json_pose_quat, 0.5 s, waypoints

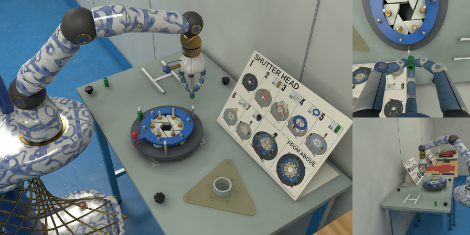R 587 -70 175, 1 1 -100, 36 93 1, 12, tips 0 -16 146, 12 7 146, -11 6 146. Base. Camera 278 -1025 994, 18 70 -69, 96 -29 -4
{"arm": {"position": [0.587, -0.070, 0.175], "rotation": [0.003, 0.185, 0.983, 0.004], "gripper": 0.012, "thumb": [0.000, -0.016, 0.146], "index": [0.012, 0.007, 0.146], "middle": [-0.011, 0.006, 0.146]}, "base": [0.000, 0.000, 0.000]}

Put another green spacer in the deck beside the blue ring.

{"arm": {"position": [0.586, -0.079, 0.155], "rotation": [0.002, 0.185, 0.983, 0.003], "gripper": 0.000, "thumb": [0.000, -0.008, 0.143], "index": [0.004, 0.001, 0.141], "middle": [-0.001, 0.001, 0.140]}}
